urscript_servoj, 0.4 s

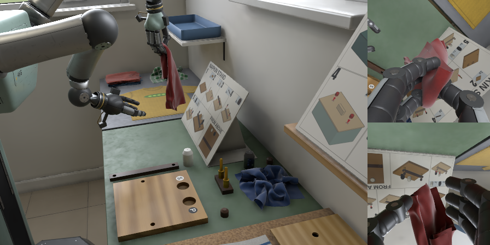R joints 103 -1 -123 127 -59 -69 94, 464 94 168, 74 44 -50, -51 86 1, 44, tips 0 -31 145, 23 30 147, 0 30 146, -23 31 147. L joints 139 17 -130 90 -75 38 16, 575 182 371, 8 14 -99, 70 69 15, 0, tips 0 5 145, 23 5 144, 0 -11 149, -23 4 144. Torso joints 730. Base. Camera 561 -1077 662, 6 90 -43, 99 -9 -6
servoj([1.7903, -0.0251, -2.1423, 2.2188, -1.0291, -1.1956, 1.6389]) # right
rq_move(167) # right
set_thumb([0.000, -0.031, 0.145]) # right
set_index([0.023, 0.030, 0.147]) # right
set_middle([0.000, 0.030, 0.146]) # right
set_ring([-0.023, 0.031, 0.147]) # right
servoj([2.4216, 0.2926, -2.2733, 1.5697, -1.3083, 0.6671, 0.2706]) # left
rq_move(255) # left
set_thumb([0.000, 0.005, 0.145]) # left
set_index([0.023, 0.005, 0.144]) # left
set_middle([0.000, -0.011, 0.149]) # left
set_ring([-0.023, 0.004, 0.144]) # left
set_torso([0.730])
set_base([0.000, 0.000, 0.0000])

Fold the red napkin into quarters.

servoj([1.7724, -0.0270, -2.1364, 2.2358, -1.0657, -1.2143, 1.6601]) # right
rq_move(165) # right
set_ring([-0.023, 0.030, 0.147]) # right
servoj([2.4027, 0.3572, -2.2069, 1.5927, -1.2876, 0.6331, 0.9047]) # left
rq_move(254) # left
set_thumb([0.000, -0.004, 0.140]) # left
set_index([0.023, 0.005, 0.145]) # left
set_middle([0.000, 0.003, 0.144]) # left
set_ring([-0.023, 0.005, 0.144]) # left
set_base([0.000, 0.000, 0.0002])
